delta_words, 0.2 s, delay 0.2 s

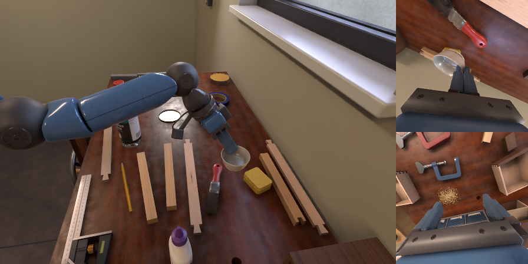R 88 332 -309, 0 100 0, -8 0 100, 94. L 93 401 449, 56 82 -8, -25 26 93, 6. Camera 1380, 1 62 79, 100 -1 0

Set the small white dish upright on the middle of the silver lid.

R away 1 L left 33 up 20 away 93 ccw 5 close 6
